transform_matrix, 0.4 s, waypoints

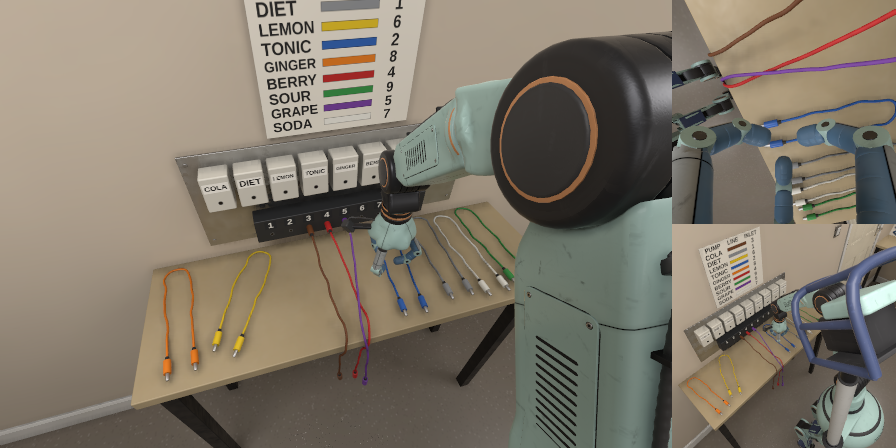R 450 -45 964, 3 0 -100, 67 -74 2, 30, tips 0 -23 132, 20 11 133, -20 11 133. Base. Camera 52 187 1515, 69 -20 -69, -28 -96 0
matrix: 0.740 0.672 0.029 0.450 0.672 -0.741 0.003 -0.045 0.024 0.018 -1.000 0.964; gripper: 0.030; thumb: 0.000 -0.023 0.132; index: 0.020 0.011 0.133; middle: -0.020 0.011 0.133
base: 0.000 0.000 0.000

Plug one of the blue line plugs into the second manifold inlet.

matrix: 0.977 0.205 -0.065 0.424 0.205 -0.979 0.001 -0.077 -0.063 -0.015 -0.998 0.951; index: 0.019 0.011 0.132; middle: -0.020 0.012 0.132
